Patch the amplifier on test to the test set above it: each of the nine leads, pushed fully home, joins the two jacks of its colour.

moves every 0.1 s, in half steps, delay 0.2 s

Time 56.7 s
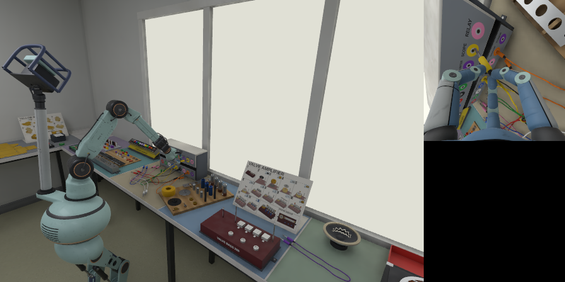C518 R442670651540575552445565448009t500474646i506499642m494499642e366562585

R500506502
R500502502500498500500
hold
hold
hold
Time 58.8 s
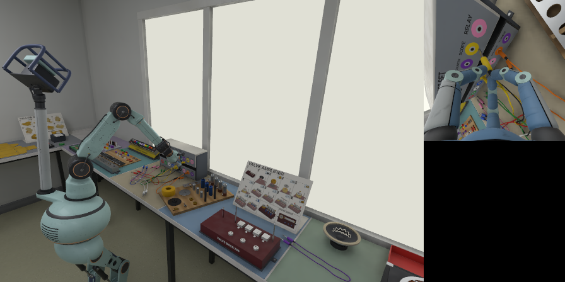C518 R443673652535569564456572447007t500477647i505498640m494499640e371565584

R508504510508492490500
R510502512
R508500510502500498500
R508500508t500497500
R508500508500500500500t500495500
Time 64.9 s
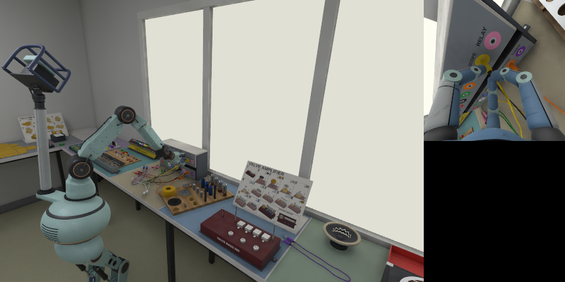C518 R450674659547558566461581457008t500475647i505499639m494499639e374570589

R504502504t500506498m496507505
R502502502t500506497i503505504m497505504
R498504498t500501500i512509505m489510506
R494498494i509506504m487512507
R492484490t500499502i507505502m487512506
R484470484m497502501
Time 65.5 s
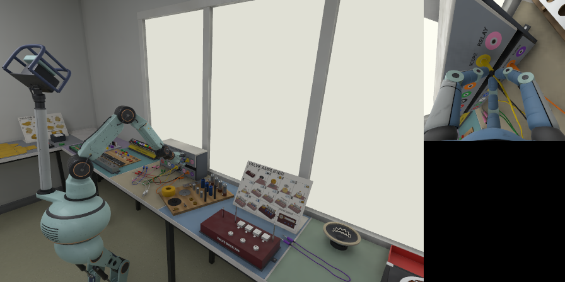C518 R449673658547558566461581457021t500480646i515509646m485509646e373569588

R468462472496498502500m501498499
R450462462490494504500m503497498
R432482453482490506500
R422512449476486508500
R424542453474486512500t500501500i500499500
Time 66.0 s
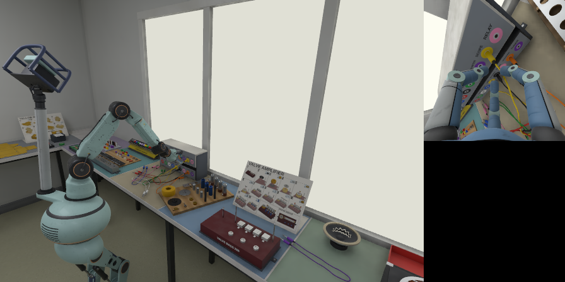C518 R440665651545562565461579452025t500479647i517510646m482511647e364559581

R436560461474486514500
R456554472480490510500
R474536484486494506500
R486520492492496504500
R492508496
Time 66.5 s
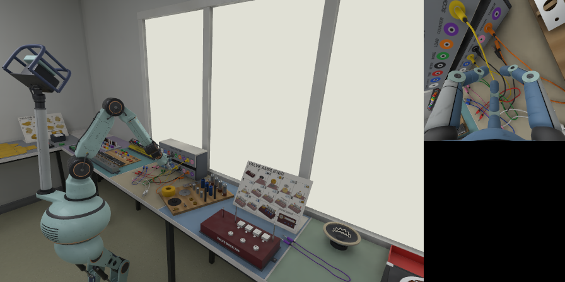C518 R424678640532578554461563433024t500480647i517510646m482510646e361557581

hold
R500500500
hold
hold
hold
R506510506
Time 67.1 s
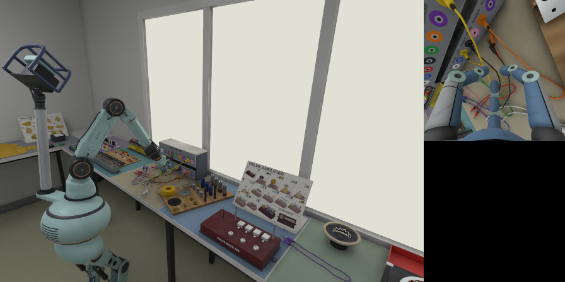C518 R423679640531579553461561431024t500480647i517510646m482510646e362558581

R512522514500502500500
R520538522500506500500
R528550530500508500500
R530554532500506500500
R528550532500506500500
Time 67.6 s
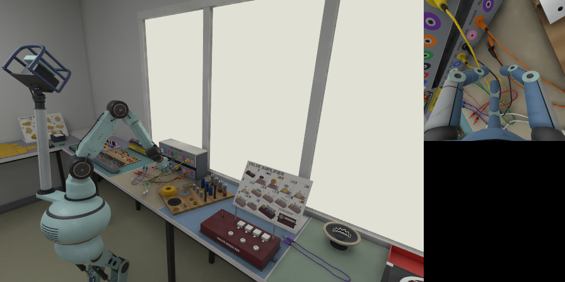C518 R428688645532579552458561433024t500480647i517510646m482510646e367564586

R522542532
R516534534
R512530532
R510528532
R508522530
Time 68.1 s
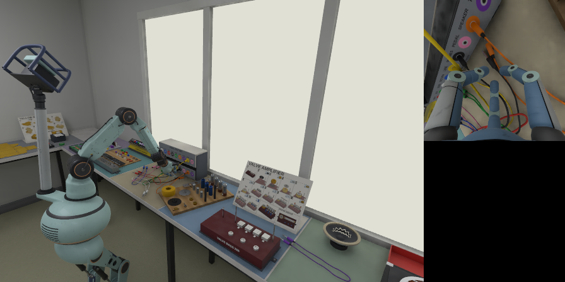C518 R432697653533579551456561434024t500480647i517510646m482510646e374575594

R506518528
R504516526
R502514522
R500512516
R498512510t500499499
